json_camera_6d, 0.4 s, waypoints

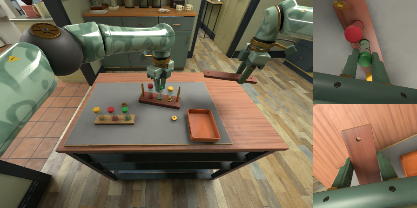R 362 -116 499, 0 67 75, -23 72 -65, 45. L 18 -76 537, 0 67 74, 72 -52 47, 25. Camera 1233, 0 -67 -75
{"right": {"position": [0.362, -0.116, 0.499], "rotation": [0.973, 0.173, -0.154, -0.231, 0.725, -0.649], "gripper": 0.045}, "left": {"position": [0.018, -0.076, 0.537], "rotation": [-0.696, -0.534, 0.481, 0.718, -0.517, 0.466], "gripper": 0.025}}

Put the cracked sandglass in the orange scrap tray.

{"right": {"position": [0.362, -0.116, 0.498], "rotation": [0.973, 0.173, -0.153, -0.232, 0.725, -0.648], "gripper": 0.040}, "left": {"position": [0.018, -0.093, 0.518], "rotation": [-0.694, -0.534, 0.483, 0.720, -0.517, 0.464], "gripper": 0.023}}
